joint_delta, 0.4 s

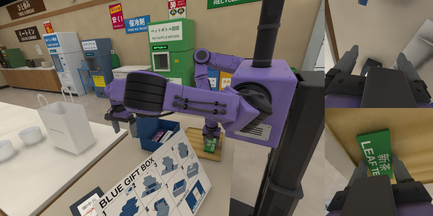R joints 111 -8 39 128 -86 -51 49, 231 -72 25, 1 -17 -99, 100 6 0, 61. L joints 122 46 50 90 -41 -89 -26, 552 283 242, 0 0 -100, -100 -8 0, 94. Torso joints 813. Base. Camera 59 687 637, 50 -75 -43, -85 -52 -9

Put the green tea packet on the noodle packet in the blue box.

R516514507508517500480494 B500500500
